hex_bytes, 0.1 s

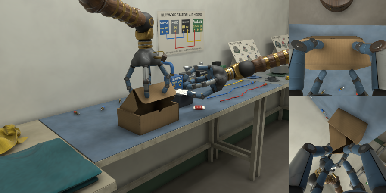R 192 276 1144, -97 21 -11, 10 -8 -99, 51, tips 0 -35 179, 35 0 179, 1 36 179, -34 0 179. L 2 271 1060, 2 100 -2, -7 -2 -100, 115, tips 0 67 179, 68 2 179, 0 -67 179, -67 0 179. Base. Camera 436, -1 27 96, 100 4 0

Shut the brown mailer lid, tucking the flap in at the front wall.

8357AB7BB88B8A979EBEF8008008008008008008008008008008008007EC7DE84B8067F180F6968008008007F47EC800800800800800800800800800800
